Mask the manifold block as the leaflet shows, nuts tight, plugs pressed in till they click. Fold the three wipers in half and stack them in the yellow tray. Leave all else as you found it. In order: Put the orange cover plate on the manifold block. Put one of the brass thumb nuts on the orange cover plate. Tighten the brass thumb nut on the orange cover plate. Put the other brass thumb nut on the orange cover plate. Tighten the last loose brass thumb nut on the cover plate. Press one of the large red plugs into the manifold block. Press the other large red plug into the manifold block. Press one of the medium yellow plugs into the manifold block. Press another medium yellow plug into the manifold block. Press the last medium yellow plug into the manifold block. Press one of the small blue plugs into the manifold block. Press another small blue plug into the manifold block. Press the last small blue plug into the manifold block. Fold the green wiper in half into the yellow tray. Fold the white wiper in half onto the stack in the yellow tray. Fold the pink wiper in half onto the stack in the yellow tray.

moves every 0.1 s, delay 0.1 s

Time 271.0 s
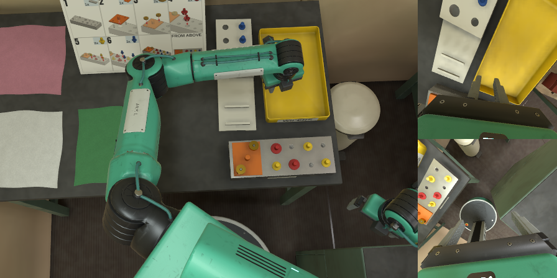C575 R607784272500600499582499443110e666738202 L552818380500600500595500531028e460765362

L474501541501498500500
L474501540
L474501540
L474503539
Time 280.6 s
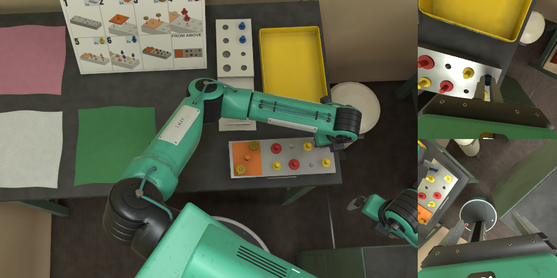C575 R607783272500600499582499443110e666738202 L591828334500600500599500516011e500776349

hold
hold
L498503500
hold
hold
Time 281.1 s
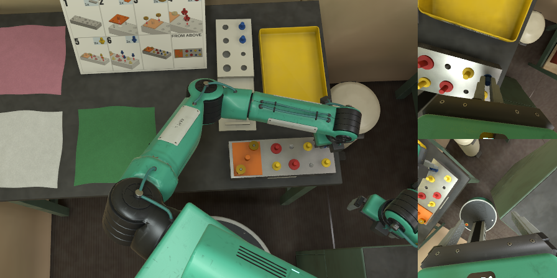C575 R607784272500600499582499443110e666738202 L591828334500600500599500516011e500776349

L499501500
L499502500
L499503500
L499504499
hold
L499505499
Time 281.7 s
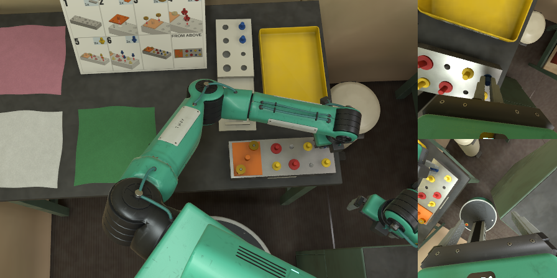C575 R607783272500600499582499443110e666738202 L591829334500600500599500516011e500776349

L498506500
L498507500
L498508500
L498508500500500501500
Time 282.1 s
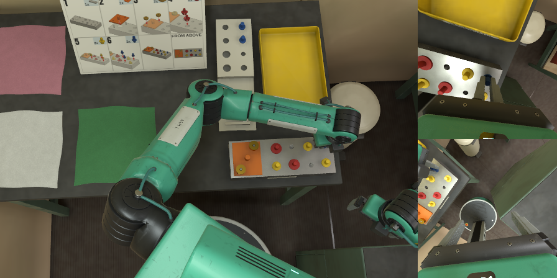C575 R607783271500600499582499443110e666738202 L591829334500600500599500516011e500777348

L498508499
L498506499
L498508499
hold
L498509499
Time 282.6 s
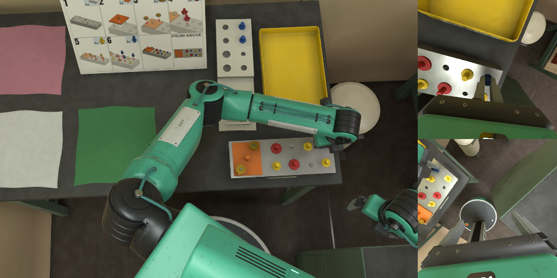C575 R607783272500600499582499443110e666738202 L591830334499600500599501516011e501777348

L497510500500500501500
hold
L499500500500500500500
hold
hold
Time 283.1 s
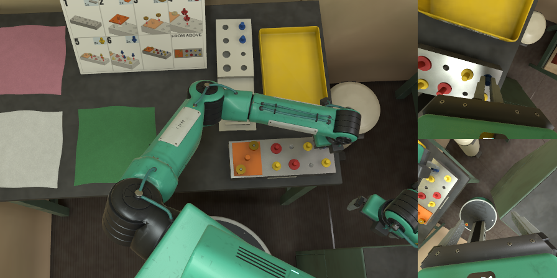C575 R607784272500600499582499443110e666738202 L591830334499600500599501516011e501777348

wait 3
L499499500
hold
L499498500
hold
hold
L499498500500500500516
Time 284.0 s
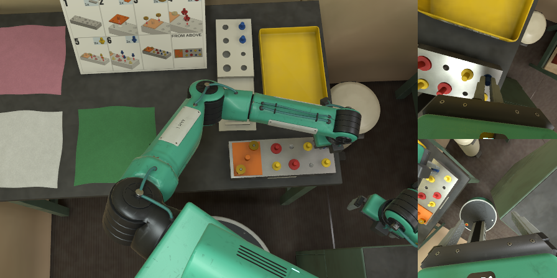C575 R607783272500600499582499443110e666738202 L591830334499600500599501516011e500777348

hold
L499498500
hold
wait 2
L499494500
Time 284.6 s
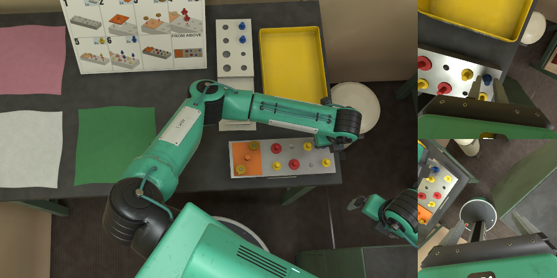C575 R607783272500600499582499443110e666738202 L592830334499600500599501516027e501777348

L499487500500500499500
L498477500
L495471503
L488474516500499499500
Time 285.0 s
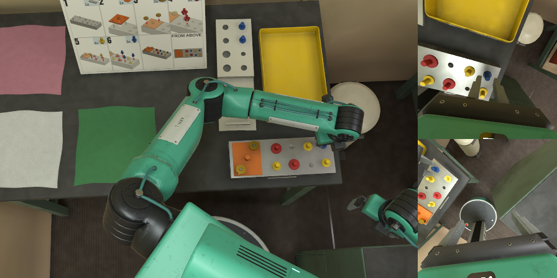C575 R607783272500600499582499443110e666738202 L591821334500600500599500516027e500774350

L480482529500498499500
L475492537500497500500e475490515
L474498539500497500500
L474500539500497500500
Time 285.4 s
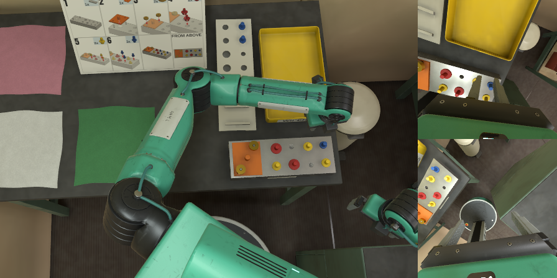C575 R607783272500600499582499443110e666738202 L582816349501600500598499520027e489770356

L474501538500497500500
L473501539500497500500
L473501539500498500500
L473501539500498500500
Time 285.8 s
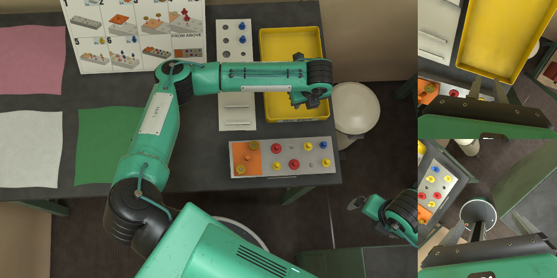C575 R607783272500600499582499443110e666738202 L570817367500600500597499524027e478769360

L474501539500497500500e480492506
L474500539500497500500e482490506
L474500539500497500500
L474501539500497500500
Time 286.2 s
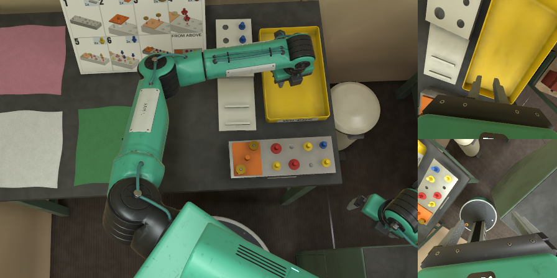C575 R607783272500600499582499443110e666738202 L559817384501600500596500528027e469765362

L474501539501497500500
L474500539501497500500
L474500538500497500500
L473501538
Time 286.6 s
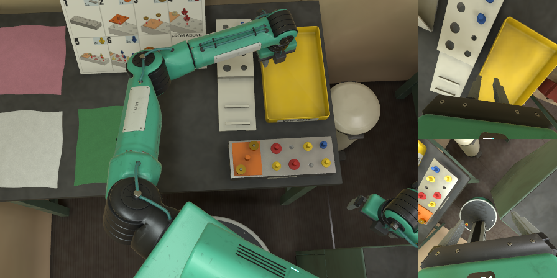C575 R607783272500600499582499443110e666738202 L548818402500600500595500532027e463763363

L473501538501499500500e495491504
L473500538501499500500
L473502536
L475512532
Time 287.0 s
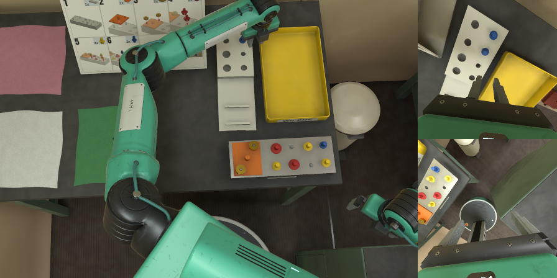C575 R607783272500600499582499443110e666738202 L536819419500600500594500533027e460760365

L480522526
L489529514
L496530504
L500523499
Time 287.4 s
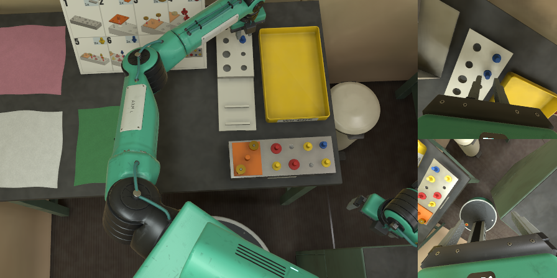C575 R607783272500600499582499443110e666738202 L530831426500600500594500533027e463763363

L500515498
L500507499
hold
hold
